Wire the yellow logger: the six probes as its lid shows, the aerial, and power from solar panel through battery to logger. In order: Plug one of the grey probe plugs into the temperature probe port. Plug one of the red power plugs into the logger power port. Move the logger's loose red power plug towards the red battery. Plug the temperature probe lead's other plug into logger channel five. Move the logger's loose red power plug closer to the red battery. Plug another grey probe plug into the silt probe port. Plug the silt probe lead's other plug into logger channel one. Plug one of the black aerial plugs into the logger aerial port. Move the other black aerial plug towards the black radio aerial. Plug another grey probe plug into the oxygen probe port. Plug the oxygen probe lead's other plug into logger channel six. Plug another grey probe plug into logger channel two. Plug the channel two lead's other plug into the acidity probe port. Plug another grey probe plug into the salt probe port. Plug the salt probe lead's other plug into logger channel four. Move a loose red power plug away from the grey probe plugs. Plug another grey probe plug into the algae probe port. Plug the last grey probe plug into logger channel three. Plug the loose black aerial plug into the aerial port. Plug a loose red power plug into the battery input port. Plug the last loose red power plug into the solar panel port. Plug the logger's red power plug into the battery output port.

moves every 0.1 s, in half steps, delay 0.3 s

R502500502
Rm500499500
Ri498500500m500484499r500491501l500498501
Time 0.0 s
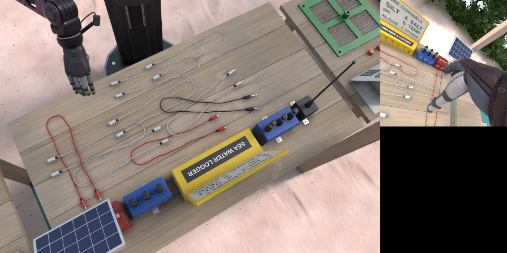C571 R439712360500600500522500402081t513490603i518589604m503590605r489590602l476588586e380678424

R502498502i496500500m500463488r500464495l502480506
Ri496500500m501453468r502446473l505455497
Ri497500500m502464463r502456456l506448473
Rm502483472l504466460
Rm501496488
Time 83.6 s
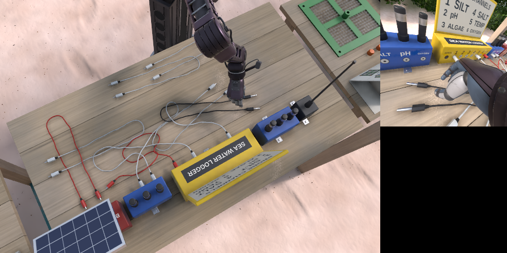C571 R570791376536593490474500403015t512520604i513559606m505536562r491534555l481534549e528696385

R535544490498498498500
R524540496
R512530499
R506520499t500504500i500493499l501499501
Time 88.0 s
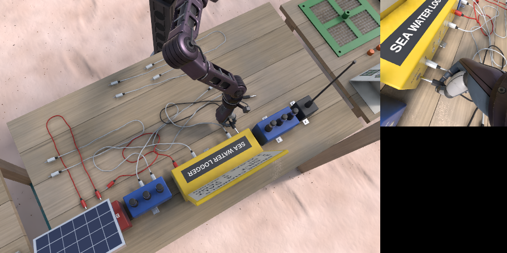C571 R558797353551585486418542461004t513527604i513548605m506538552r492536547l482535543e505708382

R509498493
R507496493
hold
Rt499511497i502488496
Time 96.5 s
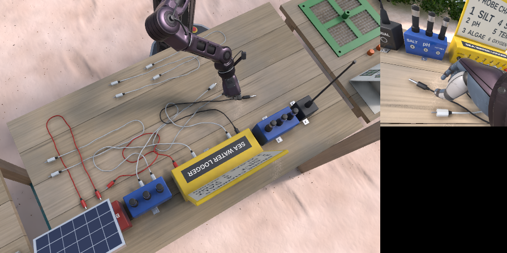C571 R566791384537593506516500401015t512520604i513559605m506537562r492534555l482533550e492711407

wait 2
R510510503
R521518506e497552494
R527526507500498500500e499564492
R526526503e515538488
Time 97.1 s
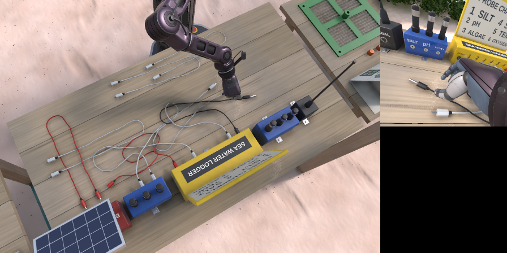C571 R566791384537593506516500401015t512520604i513559605m506537562r492534555l482533550e492712407

R526528503e539510484
R527532505e554488480
R525536508e555490482
R519532506500500498500
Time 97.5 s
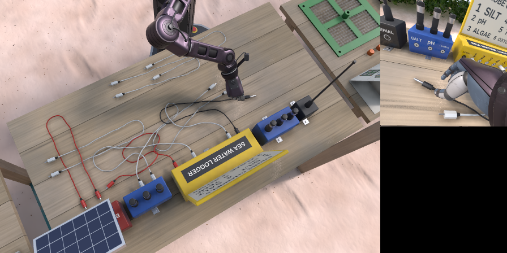C571 R571795385537593507517500401015t512520604i513559605m506537562r492534555l482533550e492721406

R511526505
R504514504
hold
hold
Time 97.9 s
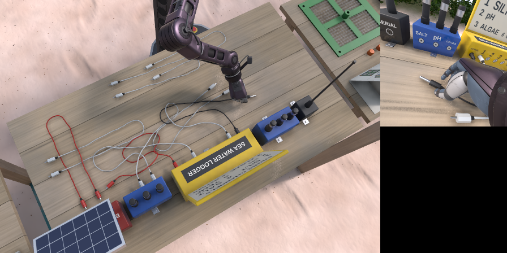C571 R575802386537593507517500401015t512520604i513559605m506537562r492534555l482533550e503719402

hold
Rt500504500i500496500
R500502500
Ri500496500
Rt500504500i500496500
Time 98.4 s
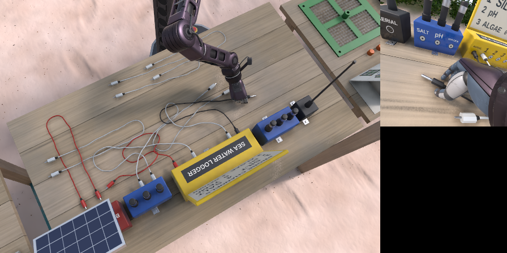C571 R576804386538592507517500401015t513520604i513559605m506537562r492534555l482533550e505720402

Rt500504500i500496500
Rt500504500i500496500
Rt499505500i500495500
Rt499505500i500495500
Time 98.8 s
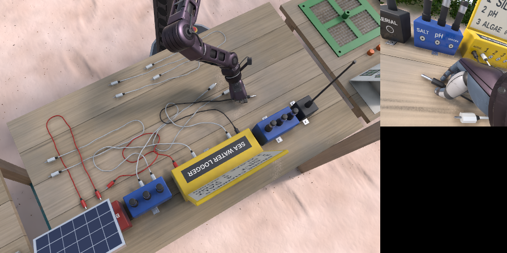C571 R576804386538592507517500402010t513523604i513554605m506537562r492534555l482533550e505720402

Rt499506500i500495500
Rt500506498i501495498
Rt500515495i502487495m500500499r500500499l500500498
Rt501523490i504479490m500500497r500500497
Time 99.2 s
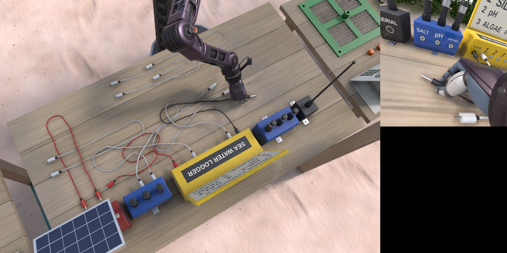C571 R576804386538592507517500402006t513525605i513549606m506537562r492534555l482533550e504720402

R502500500t501525489i504478489l501500498
R502494502t502525490m500500497l501500498
R500480502t501520493i503480491m500500497r499500498
R500462502t501513496i501487495r499500498l500500498
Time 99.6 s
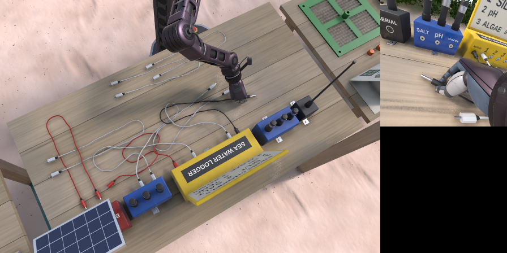C571 R576804386538592507517500402003t514527605i513548605m506537561r492534554l482533549e504720402

R500444502t502511497i501489496m500500497r500500498l500500498
R502428502r500500498
R500432502i502489496m500500498r500501498l500501498
R500448504t502513496i501488495m500500498r500501498
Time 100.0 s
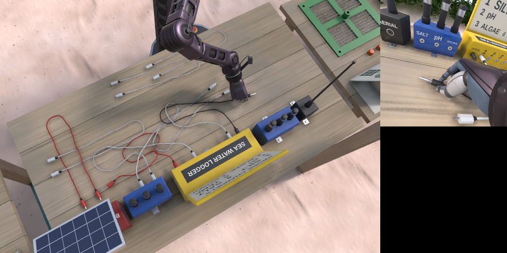C571 R576801386538592506517500401003t512527604i515548605m506537557r491534551l483533547e502719403

R500470504t502512496i501489496r500501498
R502486502m500501498l500501499
Rr500501499
Rl500501499
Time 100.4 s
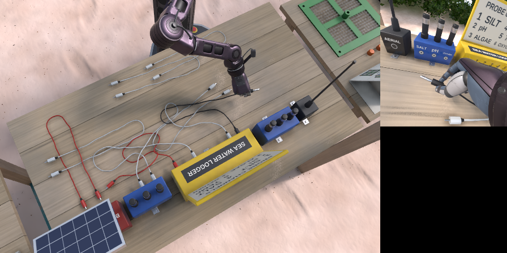C571 R575788386538592507517500401003t513527605i513548605m506537554r492535549l482534544e494718405

hold
hold
hold
R502500500
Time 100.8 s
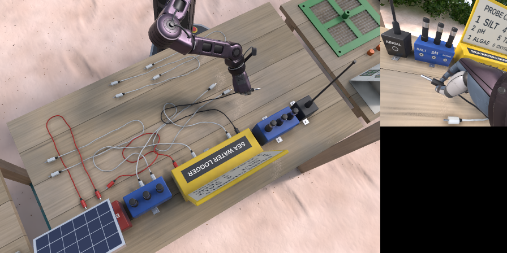C571 R576787386538592506517500401004t513527604i513548605m506538553r492536547l482535543e493718405

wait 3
B500501500
B501508500
B503521500
R505498506 B505535500
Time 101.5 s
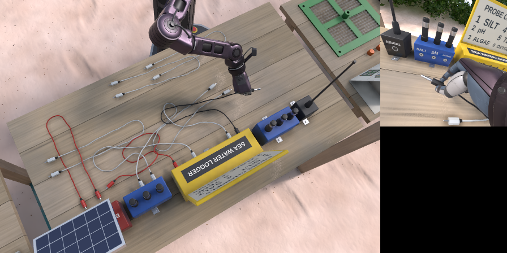C571 R576787386538592507517500401004t513527604i513548605m506538553r492536547l482535543e494718405

B507548500
B508557501
B509563501
B509563501
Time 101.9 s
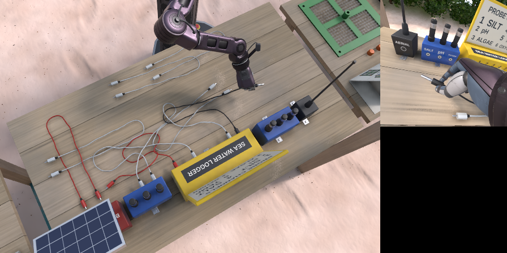C571 R582787393538592507517500401004t513527604i513548605m506538553r492536547l482535543e499718411

B509561500
B508554500
B507546500
B505534500
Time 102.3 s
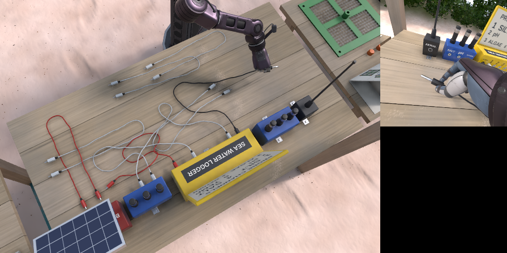C571 R599787414537592506517500402004t513527604i513548605m506538553r492536547l482535543e515718431

B502519500
hold
hold
hold
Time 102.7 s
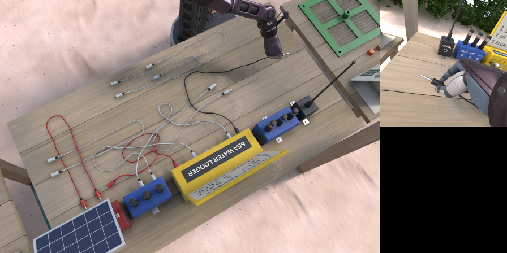C571 R610787428537593506517500402004t513527604i513548605m506538553r492536547l482535543e527718446

hold
hold
hold
hold
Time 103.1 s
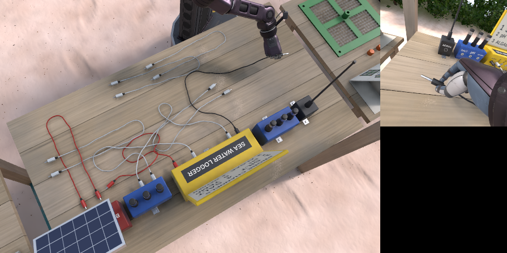C571 R609787427538592507517500402004t513527604i513548605m506538553r492536547l482535543e528718447

hold
R507500485500502500500
R513500467500506500500t502511497
R522504436500512502500
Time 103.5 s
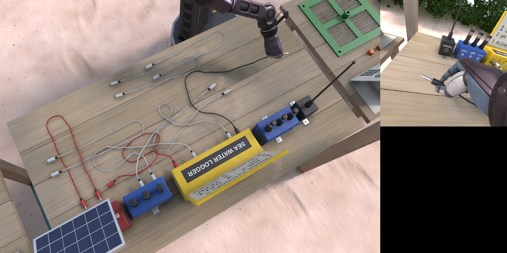C571 R610787428538592507517500402004t513527604i513548605m506538553r492536547l482535543e528718447

R530512415500516502500
R535526408500516500500t502513496i502487495
R536538416498514500500t502515495i503485494
R530546437498512500500t502517494i503483493
